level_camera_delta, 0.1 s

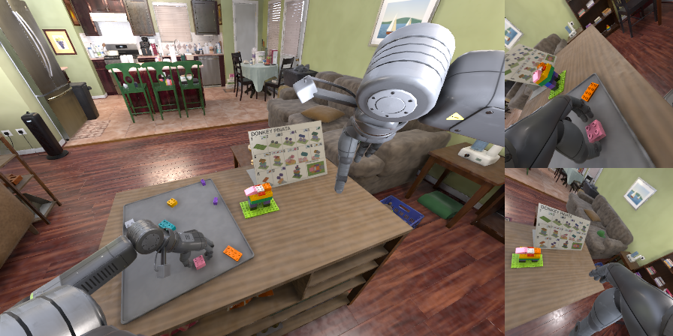R 187 235 316, 0 100 0, 43 0 90, 96, tips 15 -12 123, 21 106 124, 4 106 125, -13 107 122, -28 104 102. L -181 627 335, -1 100 0, -85 0 -52, 45, tips 15 -17 124, 24 -77 125, 6 -77 125, -10 -40 66, -21 -39 60. Base. Camera 662, 0 59 81, 100 0 0

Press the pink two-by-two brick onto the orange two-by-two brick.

R500500500 L500507500500500500492t500496500i500505500m500505500r500500500l500500500 B500500500
